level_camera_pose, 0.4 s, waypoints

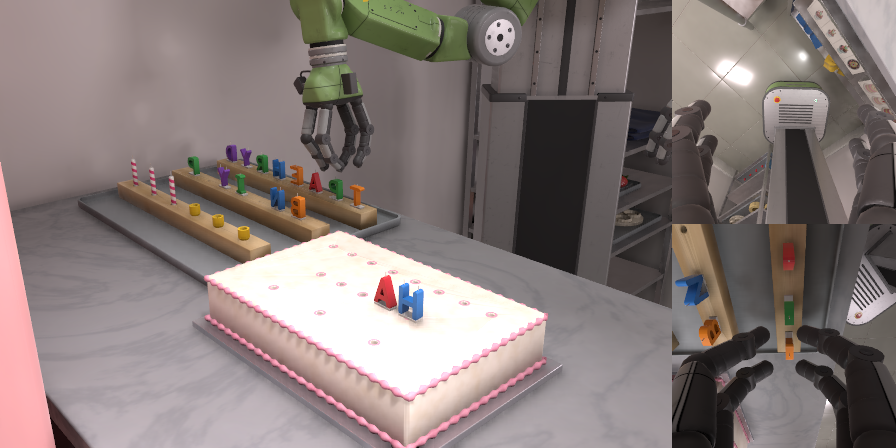R 4 308 1076, 11 98 -14, 75 1 66, 23, tips 18 -20 146, 18 20 147, -18 19 147, -18 -19 147. L 505 255 910, 0 100 0, -100 0 4, 126, tips 18 74 147, 18 -74 147, -18 -74 147, -18 74 147. Base. Camera 414, 0 36 93, 100 1 0
R501577519511598486575501566023t500500500i500500500m500500500r500500500 L626564477500600500400500504126t500500500i500500500m500500500r500500500 B500500500

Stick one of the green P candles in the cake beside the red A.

R502579521511599487575500566023t500499500i500501500
